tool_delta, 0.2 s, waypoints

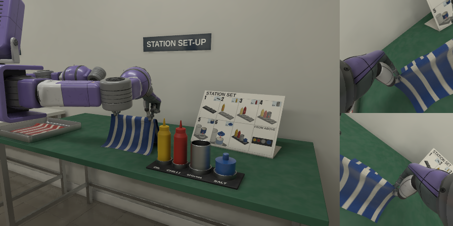R -88 245 1111, 0 100 0, 49 0 87, 0, tips 15 39 123, 17 54 124, 7 45 63, -10 43 56. L -276 244 1217, 0 100 0, -49 0 -87, 0, tips 16 -39 123, 17 -54 124, 7 -45 63, -11 -43 56. Base. Camera 402, 0 19 98, 100 0 0

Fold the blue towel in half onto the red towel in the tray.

R500500450500500501500t501510497i501493497m500500502r500500500 L500500450500500500500t500492498i501508497m500500500r500500500 B500500500
